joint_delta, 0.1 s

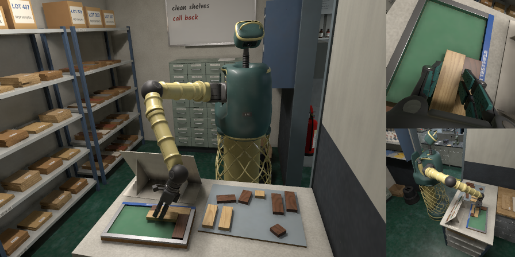R joints 110 38 34 86 91 68 138, 810 -460 66, -3 -45 -89, -100 8 0, 48. Torso joints 756. Base. Camera 1777 -174 860, -93 -10 -36, -9 99 -5

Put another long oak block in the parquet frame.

R500500500500501500500515 B500500500
